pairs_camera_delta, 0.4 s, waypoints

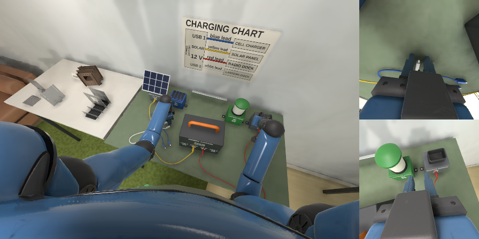R 438 0 745, 29 -17 94, 93 30 -23, 28. L -80 12 954, 0 54 84, 42 76 -49, 28. Base. Camera 829, 0 -54 -84

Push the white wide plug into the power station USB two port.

R: position x=+0 y=+0 z=+0 | L: position x=+0 y=+2 z=+2 rotation rx=+0.1 ry=+0.0 rz=+0.0 grip=-28 | base forward=+0 left=+0 turn_left=+0.0
